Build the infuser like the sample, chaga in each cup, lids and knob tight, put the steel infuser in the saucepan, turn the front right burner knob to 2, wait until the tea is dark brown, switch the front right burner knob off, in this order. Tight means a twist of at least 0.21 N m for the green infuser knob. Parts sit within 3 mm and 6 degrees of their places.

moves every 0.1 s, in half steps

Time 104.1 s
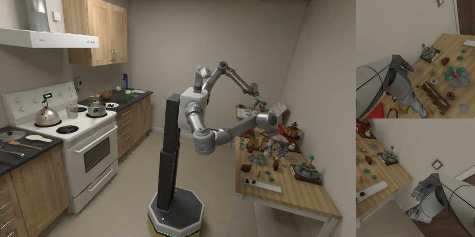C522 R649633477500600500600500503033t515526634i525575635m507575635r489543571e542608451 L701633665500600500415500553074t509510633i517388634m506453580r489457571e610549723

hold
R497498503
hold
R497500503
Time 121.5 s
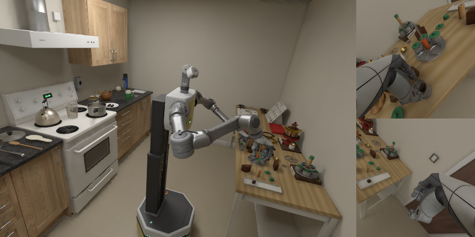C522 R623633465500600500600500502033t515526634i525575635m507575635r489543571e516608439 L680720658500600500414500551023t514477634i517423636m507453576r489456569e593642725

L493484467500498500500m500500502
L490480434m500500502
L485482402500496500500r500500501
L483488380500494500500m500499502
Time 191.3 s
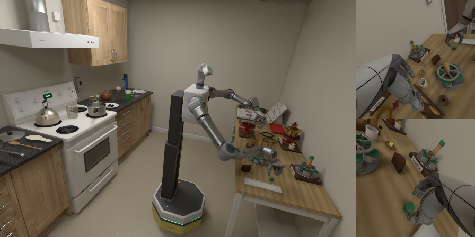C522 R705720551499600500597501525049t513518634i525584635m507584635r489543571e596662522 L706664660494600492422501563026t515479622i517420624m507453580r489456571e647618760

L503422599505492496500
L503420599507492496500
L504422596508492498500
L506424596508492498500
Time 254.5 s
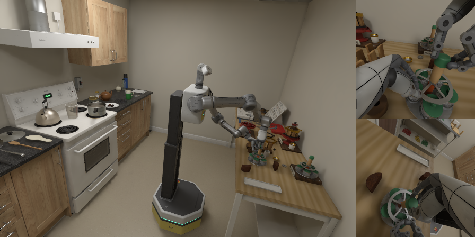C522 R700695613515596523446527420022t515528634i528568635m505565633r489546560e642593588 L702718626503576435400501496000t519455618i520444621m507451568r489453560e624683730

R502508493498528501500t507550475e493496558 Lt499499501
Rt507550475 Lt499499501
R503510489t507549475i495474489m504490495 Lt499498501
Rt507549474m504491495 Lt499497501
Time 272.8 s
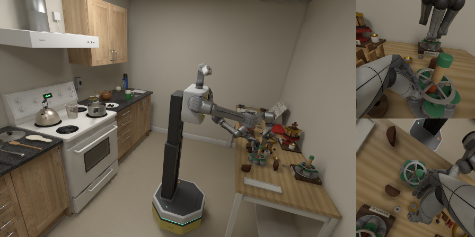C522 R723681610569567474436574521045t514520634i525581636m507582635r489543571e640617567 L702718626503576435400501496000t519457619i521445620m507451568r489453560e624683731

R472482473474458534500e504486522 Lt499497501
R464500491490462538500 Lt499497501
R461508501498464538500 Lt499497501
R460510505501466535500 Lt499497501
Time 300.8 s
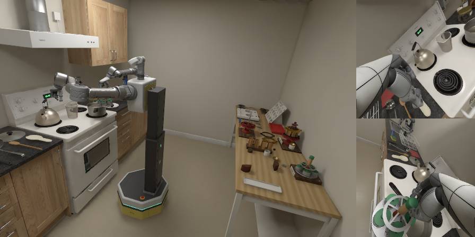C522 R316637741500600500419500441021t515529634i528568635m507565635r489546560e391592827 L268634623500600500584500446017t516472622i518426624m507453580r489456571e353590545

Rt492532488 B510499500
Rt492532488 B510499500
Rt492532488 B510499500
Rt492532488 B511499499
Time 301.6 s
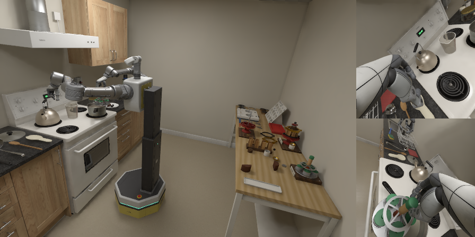C522 R308637744500600500419500441021t515529634i528568635m507565635r489546560e383592830 L260634626500600500584500446017t516472622i518426624m507453580r489456571e344590549

Rt493532488 B510499500
Rt493532488 B509499500
Rt493532488 B509499500
Rt493532488 B509499500
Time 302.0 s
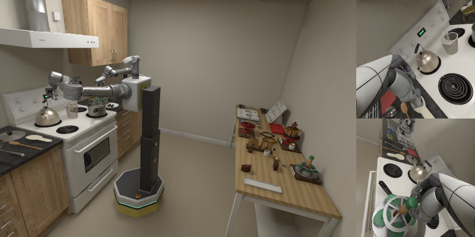C522 R304637746500600500419500441021t515529634i528568635m507565635r489546560e379592832 L256634628500600500584500446017t516472622i518426624m507453580r489456571e340590550

Rt493532488 B508499499
Rt493532488i495481492 B507500499
Rt493532488 B506500500
Rt493532488 B505500500
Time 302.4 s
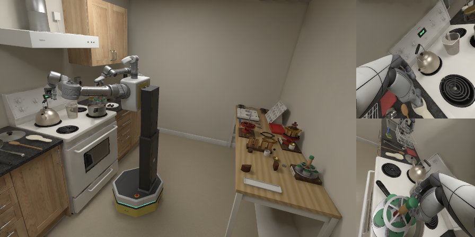C522 R301637747500600500419500441021t515529634i527568635m507565635r489546560e376592833 L253634629500600500584500446017t516472622i518426624m507453580r489456571e337590551

Rt493532488 B505499500
Rt493532488 B504499500
Rt493532488
Rt493532488 B501500500
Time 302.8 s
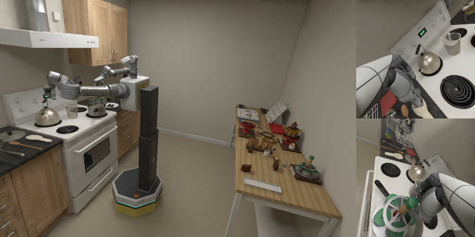C522 R300637748500600500419500441021t515529634i527568635m507565635r489546560e375592834 L251634630500600500584500446017t516472622i518426624m507453580r489456571e336590552

Rt493532488i496480492
Rt493532488
Rt493532488 B501500500
Rt493532488
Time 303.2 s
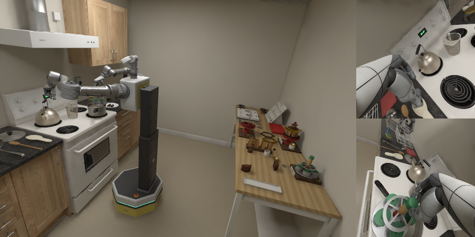C522 R300637748500600500419500441021t515529634i527568635m507565635r489546560e374592834 L251634629500600500584500446017t516472622i518426624m507453580r489456571e335590552

Rt493532488 B501500500
Rt493532488 B502500500
Rt493532488
Rt493532488 B502500500
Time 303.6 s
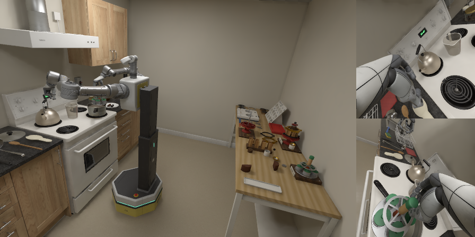C522 R299637748500600500419500441021t515529634i527568635m507565635r489546560e374592834 L250634630500600500584500446017t516472622i518426624m507453580r489456571e335590552

Rt493532488 B503500500
Rt493532488 B504500500
Rt494532488 B503500500
Rt494532488 B503499500
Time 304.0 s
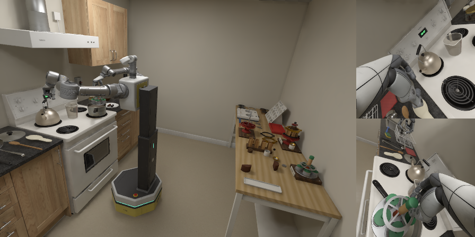C522 R297637749500600500419500441021t515529634i527568635m507565635r489546560e372592834 L249634630500600500584500446017t516472622i518426624m507453580r489456571e333590553

Rt494532488 B504499500
Rt494532488 B504500500
Rt494532488 B504500500
Rt494532488 B505500500
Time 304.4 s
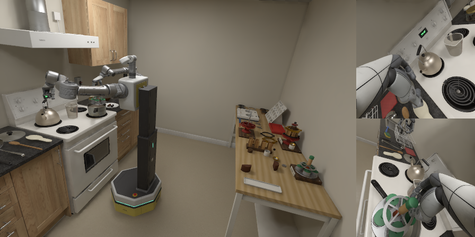C522 R296637749500600500419500441021t515529634i527568635m507565635r489546560e371592835 L248634631500600500584500446017t516472622i518426624m507453580r489456571e332590553

Rt494532488 B505500500
Rt494532489 B505499499
Rt494532489 B505499499
Rt494532488 B505500500
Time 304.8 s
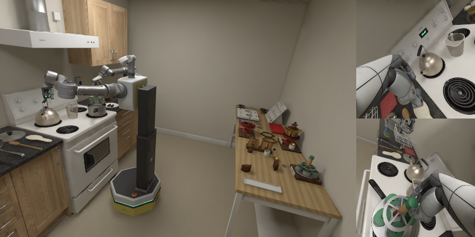C522 R294637750500600500419500442022t515529634i527568635m507565635r489546560e369592836 L245634632500600500584500446017t516472622i518426624m507453580r489456571e329590554

Rt494532488 B505500500
Rt494532488 B506499500
Rt494532488 B506499500
Rt494532488 B505500500
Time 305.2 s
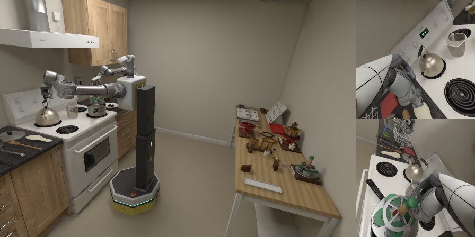C522 R292637751500600500419500442022t515529634i527568635m507565635r489546560e367592837 L243634633500600500584500446017t516472622i518426624m507453580r489456571e327590555

Rt494532488 B505500500
Rt494532488i495480492 B505500500
Rt494532488 B505499500
Rt494532488 B505499500
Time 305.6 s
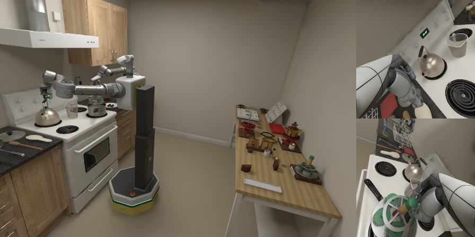C522 R290637752500600500419500442022t515529634i526568635m507565635r489546560e365592837 L241634633500600500584500446017t516472622i518426624m507453580r489456571e325590556

Rt494532488 B506500500
Rt494532488 B505500500
Rt494532488 B505499500
Rt494532488 B505499500
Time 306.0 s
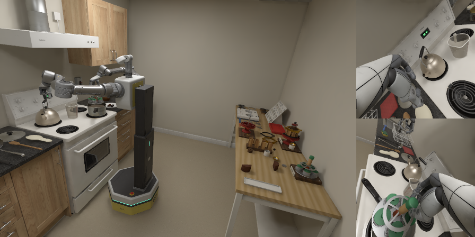C522 R287637753500600500419500442022t515529634i526568635m507565635r489546560e362592838 L239634634500600500584500446017t516472622i518426624m507453580r489456571e323590557

Rt494532488 B505500499
Rt494532488 B504500499
Rt494532488 B504500500
Rt494532488 B504500500
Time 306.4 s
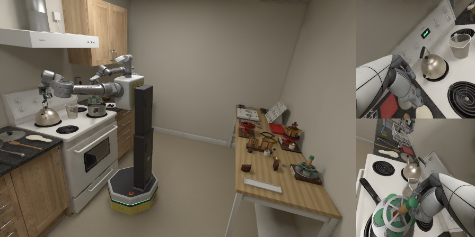C522 R286637753500600500419500442022t515529634i526568635m507565635r489546560e361592839 L237634635500600500584500446017t516472622i518426624m507453580r489456571e321590557

Rt494532488 B503500500
Rt494532488 B503499500
Rt494532488 B503499500
Rt494532488 B503500500
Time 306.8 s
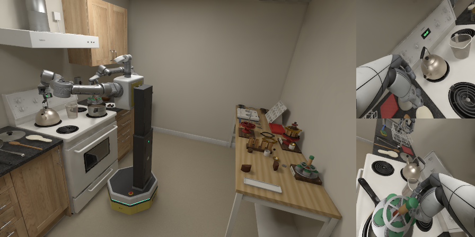C522 R285637754500600500419500442022t515529634i526568635m507565635r489546560e359592840 L236634636500600500584500446017t516472622i518426624m507453580r489456571e320590558

Rt494532488 B502500500
Rt494532488 B502500500
Rt494532488
Rt494532488 B501500500
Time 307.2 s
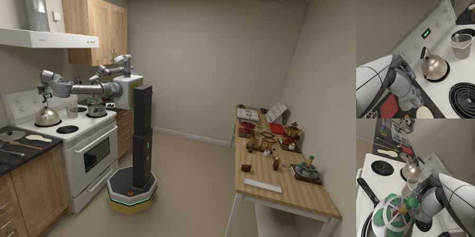C522 R284637754500600500419500442022t515529634i526568635m507565635r489546560e359592840 L235634636500600500584500446017t516472622i518426624m507453580r489456571e319590558

Rt494532488
Rt494532488
Rt494532488 B501500500
Rt494532488 B505500500
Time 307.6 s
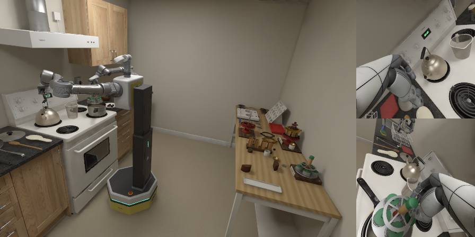C522 R284637754500600500419500442022t515529634i526568635m507565635r489546560e358592840 L235634636500600500584500446017t516472622i518426624m507453580r489456571e319590558

Rt494532488 B507499500
Rt494532488 B505499500
Rt494532488
Rt494532488
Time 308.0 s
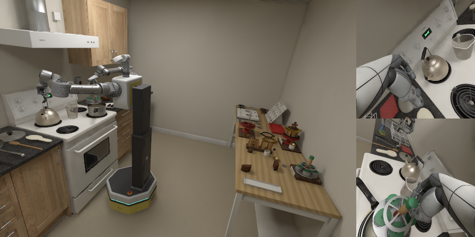C522 R281638755500600500419500442022t515529634i526568635m507565635r489546560e356592841 L232634637500600500584500446017t516472622i518426624m507453580r489456571e317590559

Rt494532488
Rt494532488
Rt494532488
Rt494532488
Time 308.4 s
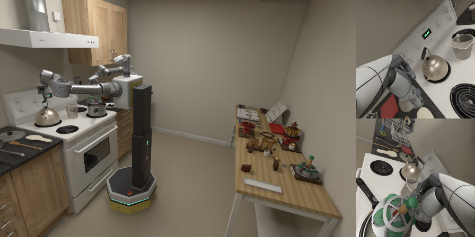C522 R282637755500600500419500442022t515529634i526568635m507565635r489546560e357592841 L233634637500600500584500446017t516472622i518426624m507453580r489456571e317590559

Rt494532488
Rt494532488
Rt494532488
Rt494532488
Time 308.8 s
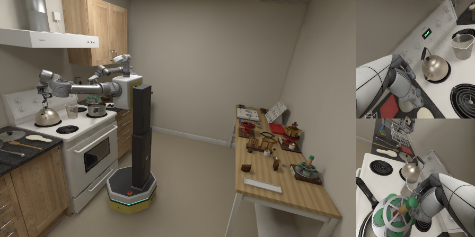C522 R282637755500600500419500442022t515529634i526568635m507565635r489546560e357592841 L233634637500600500584500446017t516472622i518426624m507453580r489456571e317590559

Rt494532488
Rt494532488
Rt494532488
Rt494532488
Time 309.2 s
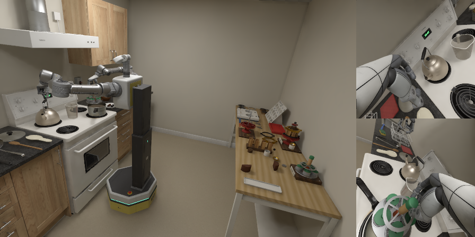C522 R282637755500600500419500442022t515529634i526568635m507565635r489546560e357592841 L233634637500600500584500446017t516472622i518426624m507453580r489456571e317590559

Rt494532488
Rt494532488
Rt494532488
Rt494532488
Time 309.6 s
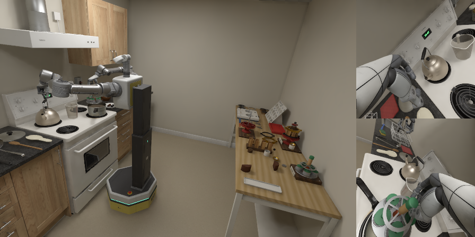C522 R282637755500600500419500442022t515529634i526568635m507565635r489546560e357592841 L233634637500600500584500446017t516472622i518426624m507453580r489456571e317590559

Rt494532489
Rt494532489
R505498505t494532488
R512504520t494532488
R516510533t494532488
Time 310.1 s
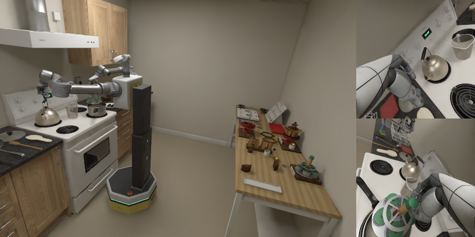C522 R282638757500600500419500442022t515528634i526568635m507565635r489546560e359592842 L233634637500600500584500446017t516472622i518426624m507453580r489456571e317590559

R516520535t494532488
R514528529t493532488
R509536516t493532488
R504540505t493532488
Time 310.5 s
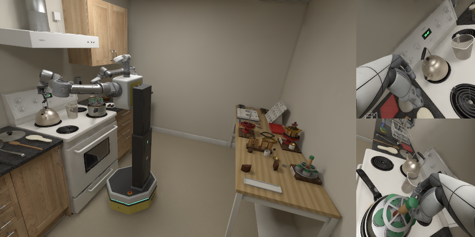C522 R285645763500600500419500442022t515529634i526568635m507564635r489546560e364595844 L233634637500600500584500446017t516472622i518426624m507453580r489456571e317590559

R502542499t493532488
R504544499t493532488
R504544501t493532488
R504542501t493532488
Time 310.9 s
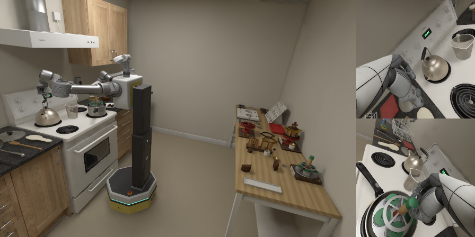C522 R284654763500600500419500442022t515528634i526568635m507565635r489546560e364602844 L233634637500600500584500446017t516472622i518426624m507453580r489456571e317590559

R504542501t493532488
R504544499t493532488
R504546499t493532488
R502544499t493532488
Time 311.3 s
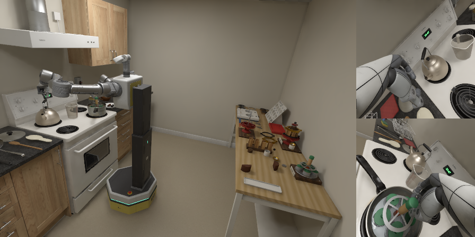C522 R285666763500600500419500442022t515529634i526568635m507564635r489546560e364610844 L233634637500600500584500446017t516472622i518426624m507453580r489456571e317590559

R502540501t493532488
R504532501t493532488e495518495
R504516501t493532488
Rt493532488
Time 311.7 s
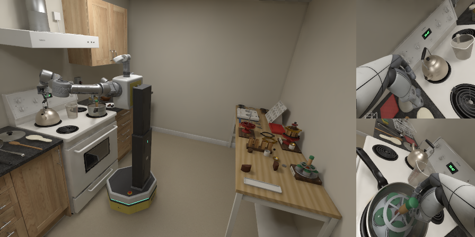C522 R285673763500600500419500442022t515528634i526568635m507564635r489546560e364614844 L233634637500600500584500446017t516472622i518426624m507453580r489456571e317589559

Rt493532488
R502498499t493532488
Rt493532488
Rt493532488
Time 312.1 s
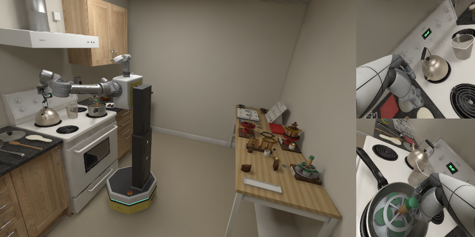C522 R285673763500600500419500442022t515528634i526568635m507564635r489546560e364614844 L233634637500600500584500446017t516472622i518426624m507453580r489456571e317590559

Rt493532488
Rt493532488
Rt495522493i498486495m500492496
Rt499505499i499497499m500498499
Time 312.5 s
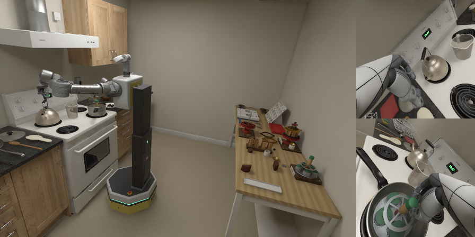C522 R285673763500600500419500442022t515528634i527568635m507564635r489546560e364614844 L233634637500600500584500446017t516472622i518426624m507453580r489456571e317590559

Rt500499500i500501500m500501500
hold
Ri500501500m500501500
Rt500500499m500501500
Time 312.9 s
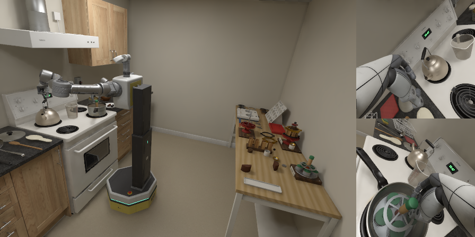C522 R285673763500600500419500442026t514526634i527569635m507566635r489546560e364614844 L233634637500600500584500446017t516472622i518426624m507453580r489456571e317590559

Rt500497500i500504500m500504500
Rt499494500i499508500m500511500r500498504
Rt499493500i499511500m500514500r500499506
Rt499497500i499507500m500510500r500499506
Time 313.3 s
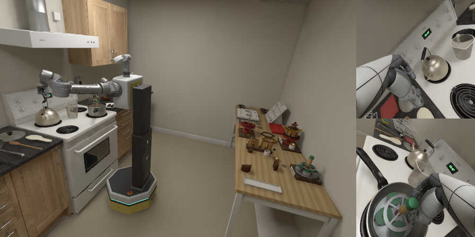C522 R285673763500600500419500442041t514520634i526578635m507577635r489545564e364614844 L233634637500600500584500446017t516472622i518426624m507453580r489456571e317590559

R502500501r500499506
Rt500501500r500499505
Rt500501500
hold
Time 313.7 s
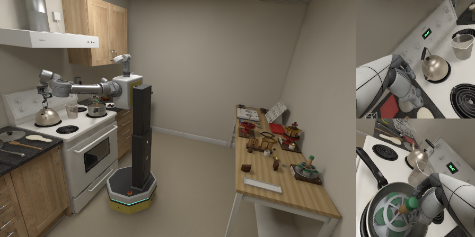C522 R285673763500600500419500442045t514520634i525581635m507581635r489544570e364614844 L233634637500600500584500446017t516472622i518426624m507453580r489456571e317590559

hold
Rr500499501
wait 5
R502494499
R497486503
R477472515505496505500
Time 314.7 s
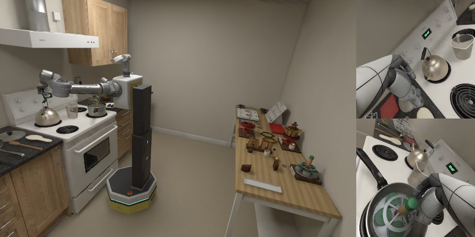C522 R284673763500600500419500442044t514520634i525581635m507581635r489543572e363613844 L233634637500600500584500446017t516472622i518426624m507453580r489456571e317590559

R449464527512492513500
R420472541520484528500
R400488551529478537500
R391498556532476541500
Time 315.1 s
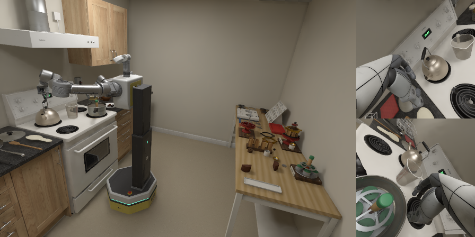C522 R270667770485598511425496434044t514520634i525581635m507581635r489543572e359611842 L233634637500600500584500446017t516472622i518426624m507453580r489456571e317590559

R390504558532474541500
R392504559535474542500e470526483
R392506559535476544500e470530481
R392506558533474545500
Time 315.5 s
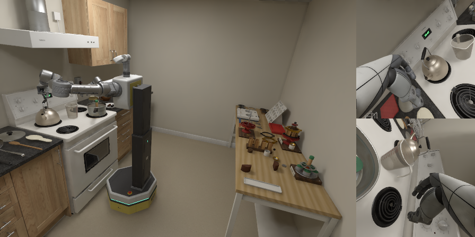C522 R244667783454584528440494420044t514520634i525581635m507581635r489543572e352616839 L233634637500600500584500446017t516472622i518426624m507453580r489456571e317590559

R392508559533474543500
R391510562533476543500
R398508558532478541500
R419506546526480532500
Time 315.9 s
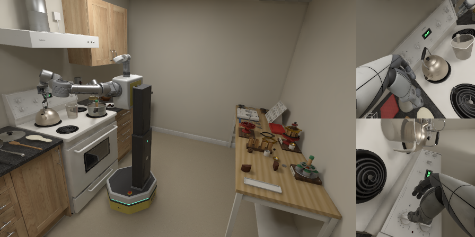C522 R216668798424555535459501409044t514520634i525581635m507581635r489543572e345624833 L233634637500600500584500446017t516472622i518426624m507453580r489456571e317589559

R445504532519486524500
R475500515
R497500505502498506500
R504498501
